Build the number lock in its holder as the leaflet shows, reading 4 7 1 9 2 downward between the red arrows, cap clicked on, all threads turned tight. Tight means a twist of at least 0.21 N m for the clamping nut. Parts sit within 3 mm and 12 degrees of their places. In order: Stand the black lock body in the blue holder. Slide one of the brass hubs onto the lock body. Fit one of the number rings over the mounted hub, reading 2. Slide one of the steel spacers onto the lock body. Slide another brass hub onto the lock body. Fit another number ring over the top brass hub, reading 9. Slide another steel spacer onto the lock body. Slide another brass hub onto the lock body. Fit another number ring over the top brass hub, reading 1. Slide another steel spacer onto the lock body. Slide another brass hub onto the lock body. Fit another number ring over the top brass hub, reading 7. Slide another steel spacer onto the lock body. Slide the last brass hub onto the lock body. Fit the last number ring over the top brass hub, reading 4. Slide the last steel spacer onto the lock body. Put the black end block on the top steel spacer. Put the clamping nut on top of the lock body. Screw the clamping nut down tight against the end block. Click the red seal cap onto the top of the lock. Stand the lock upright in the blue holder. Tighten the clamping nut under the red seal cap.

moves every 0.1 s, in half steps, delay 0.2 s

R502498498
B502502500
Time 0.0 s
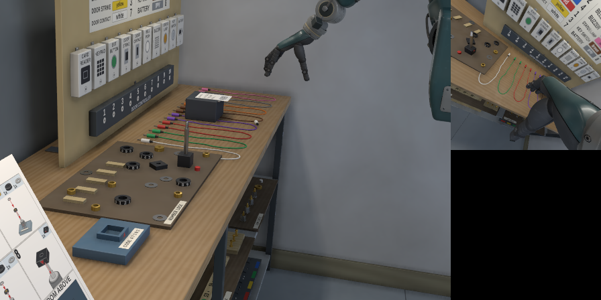C518 R551590708500600500405500530096t515488623i521606624m504606625r487607622l472604602e628481682

B506508501
B512516503
B518524505
B524531506
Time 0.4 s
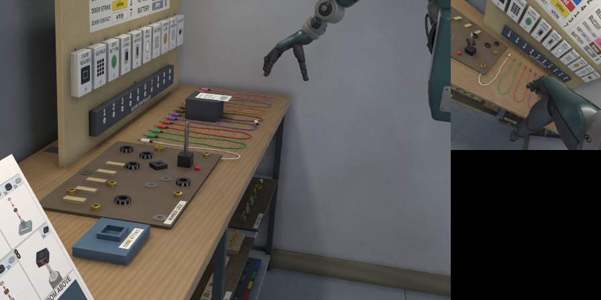C518 R550590708500600500405500530096t515488623i521606624m504606625r487607622l472604602e627481682

B530538507
B534544508
R500500498 B538549509
B540552509
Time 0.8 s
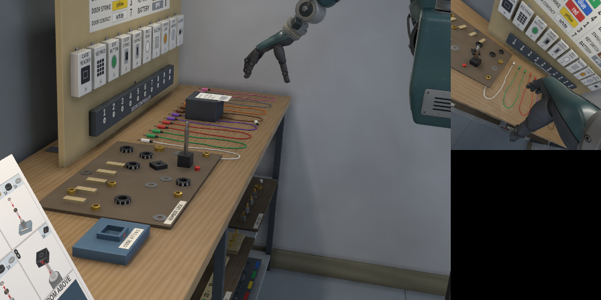C518 R530590693500600500404500528096t515488623i521606624m504606625r487607622l472604602e606480669

B542555510
B543556510
B544557510
B543556510
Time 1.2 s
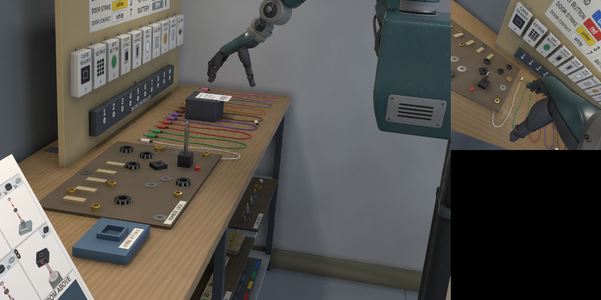C518 R507590676500600500403500526096t515488623i521606624m504606625r487607622l472604602e588481656

B542554510
B539551509
B536547508
B532542508
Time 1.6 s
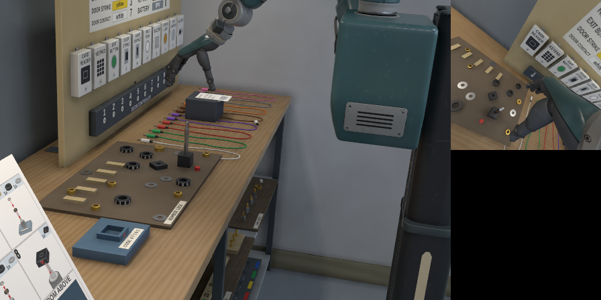C518 R480590656500600500403500523096t515488623i521606624m504606625r487607622l472604602e562481638

B527535507
B522528505
B517521504
B511514502
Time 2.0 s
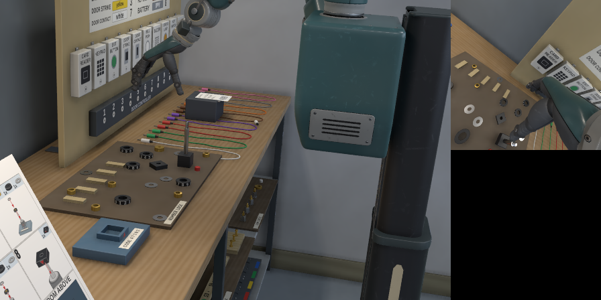C518 R461590640500600500402500521096t515488623i521606624m504606625r487607622l472604602e542481623

hold
hold
hold
hold
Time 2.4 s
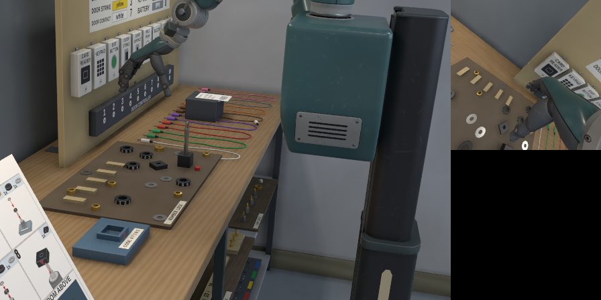C518 R456590636500600500402500521096t515488623i521606624m504606625r487607622l472604602e535481618

hold
hold
hold
hold
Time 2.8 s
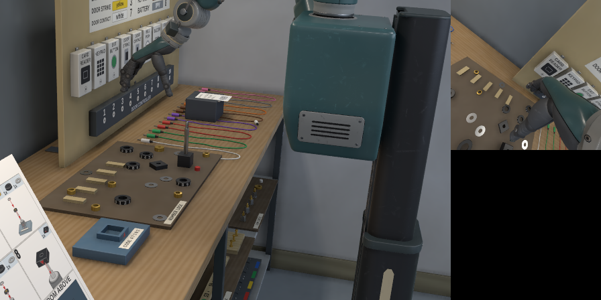C518 R456590636500600500402500521096t515488623i521606624m504606625r487607622l472604602e535481618

hold
R502502498
R500516496e500520504
R500532496e500538504
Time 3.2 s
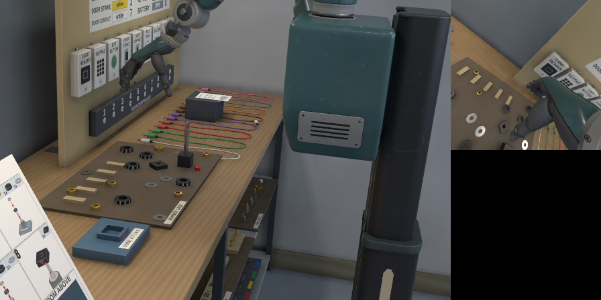C518 R456590636500600500402500521096t515488623i521606624m504606625r487607622l472604602e535481618

R502546498e500550506
R502550498e498552508
R502550498e498552508
R502544496e500548506
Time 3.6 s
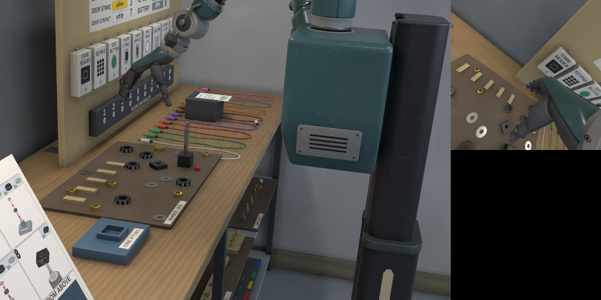C518 R456598636500600500402500521096t515488623i521606624m504606625r487607622l472604602e535487618

R502538496e502544504
R502530496e504540502
R502518498e508532500
hold
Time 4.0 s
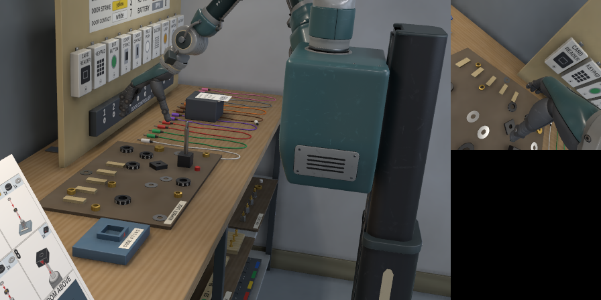C518 R456607636500600500402500521096t515488623i521606624m504606625r487607622l472604602e534496618

hold
hold
hold
hold
